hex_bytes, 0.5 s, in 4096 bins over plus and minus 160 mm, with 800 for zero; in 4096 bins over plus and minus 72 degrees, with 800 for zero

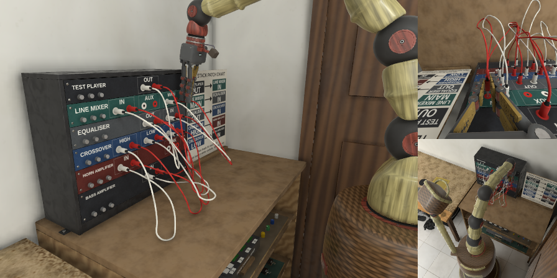R -75 123 1020, -16 98 11, -53 1 -85, 12. Base. Camera 461, 0 27 96, 100 0 0

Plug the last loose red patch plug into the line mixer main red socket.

69D802835800800800FF5800800800
